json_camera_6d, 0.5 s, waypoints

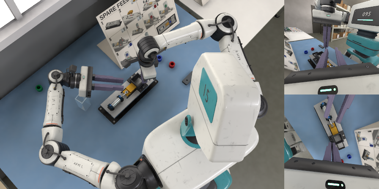R 9 -66 1168, -5 38 92, -24 -90 36, 4. L -90 -43 1130, 98 8 20, 6 80 -60, 30. Base. Camera 1197, 4 -38 -92
{"right": {"position": [0.009, -0.066, 1.168], "rotation": [-0.970, 0.204, -0.132, -0.238, -0.903, 0.359], "gripper": 0.004}, "left": {"position": [-0.090, -0.043, 1.130], "rotation": [0.208, -0.597, -0.775, 0.061, 0.799, -0.599], "gripper": 0.030}, "base": [0.000, 0.000, 0.000]}

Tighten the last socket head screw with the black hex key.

{"right": {"position": [0.009, -0.066, 1.168], "rotation": [-0.668, -0.698, 0.258, 0.743, -0.606, 0.284], "gripper": 0.000}, "left": {"position": [-0.091, -0.043, 1.130], "rotation": [0.208, -0.597, -0.775, 0.061, 0.798, -0.599], "gripper": 0.030}, "base": [0.000, 0.000, 0.000]}
